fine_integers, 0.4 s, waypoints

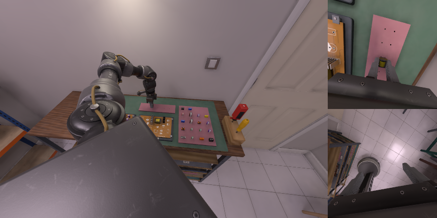R 452 -444 385, 0 0 -100, 0 -100 0, 110. L 402 652 45, 0 0 -100, 67 74 0, 20. Base. Head 54 47. Camera 98 65 689, 40 56 -73, 81 -59 0
45153,-44371,38515,31412,-13,-11,11000,40204,65183,4458,11260,29302,25,2002,0,0,0,9419,8125

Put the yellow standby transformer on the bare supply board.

45108,-44407,38527,31415,-12,0,11000,37559,59637,8804,11261,29299,30,27,-2,0,-2,9391,8128
